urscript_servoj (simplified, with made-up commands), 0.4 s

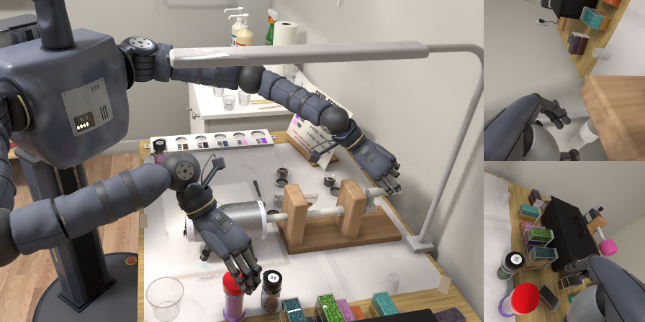R joints 79 31 -78 97 48 -82 60, 615 -99 192, 1 -6 -100, 100 6 0, 96, tips 15 -12 123, 21 106 124, 4 106 125, -13 107 122, -28 104 102. L joints 76 42 -77 61 47 -42 -15, 778 389 176, 38 55 -74, -83 56 -1, 38, tips 15 -20 124, 23 -73 125, 6 -74 125, -10 -40 67, -21 -39 60. Torso joints 660. Base. Camera 921 -549 811, -45 70 -56, 83 56 3
right: servoj([1.3811, 0.5376, -1.3594, 1.6870, 0.8297, -1.4241, 1.0478])
right: rq_move(0)
right: set_thumb([0.015, -0.012, 0.123])
right: set_index([0.021, 0.106, 0.124])
right: set_middle([0.004, 0.106, 0.125])
right: set_ring([-0.013, 0.107, 0.122])
right: set_little([-0.028, 0.104, 0.102])
left: servoj([1.3331, 0.7250, -1.3475, 1.0676, 0.8274, -0.7330, -0.2629])
left: rq_move(154)
left: set_thumb([0.015, -0.020, 0.124])
left: set_index([0.023, -0.073, 0.125])
left: set_middle([0.006, -0.074, 0.125])
left: set_ring([-0.010, -0.040, 0.067])
left: set_little([-0.021, -0.039, 0.060])
set_torso([0.660])
set_base([0.000, 0.000, 0.0000])

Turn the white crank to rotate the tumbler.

right: servoj([1.3808, 0.5372, -1.3596, 1.6861, 0.8295, -1.4237, 1.0475])
left: servoj([1.3184, 0.7058, -1.3466, 1.0048, 0.8479, -0.6897, -0.2987])
left: rq_move(152)
left: set_ring([-0.010, -0.040, 0.066])
set_base([0.000, 0.000, 0.0003])
